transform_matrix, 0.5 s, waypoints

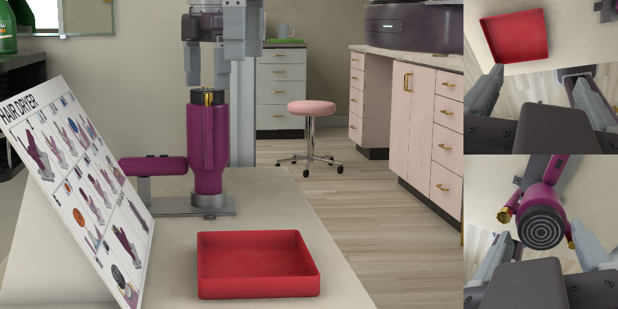R 462 -14 242, 0 0 -100, 57 -82 0, 78. L 414 238 311, 1 0 -100, -34 -94 0, 94. Base. Camera 500 1253 361, -6 -98 -20, -100 7 0
right matrix: 0.820 0.573 0.001 0.462 0.573 -0.820 0.001 -0.014 0.001 -0.001 -1.000 0.242; gripper: 0.078
left matrix: 0.941 -0.339 0.006 0.414 -0.339 -0.941 0.002 0.238 0.005 -0.004 -1.000 0.311; gripper: 0.094
base: 0.000 0.000 0.000

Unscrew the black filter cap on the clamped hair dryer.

right matrix: 0.820 0.573 0.000 0.462 0.573 -0.820 0.009 -0.014 0.006 -0.008 -1.000 0.225
left matrix: 0.941 -0.339 0.007 0.414 -0.339 -0.941 0.002 0.238 0.006 -0.004 -1.000 0.311
